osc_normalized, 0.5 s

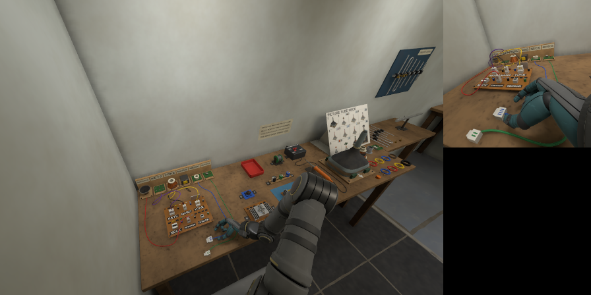R 390 -14 793, 4 82 -57, 100 -7 -3, 18, tips 13 18 104, 13 61 106, 5 37 62. Base. Camera 20 124 1544, 74 -31 -59, -39 -92 0

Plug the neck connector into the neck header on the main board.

[0.001, 0.009, -0.005, 0.004, -0.005, 0.007, 0.55, 0.000, 0.000, 0.000, 0.000, 0.000, 0.000, 0.000, 0.000, 0.000, 0.000, 0.000, 0.000]
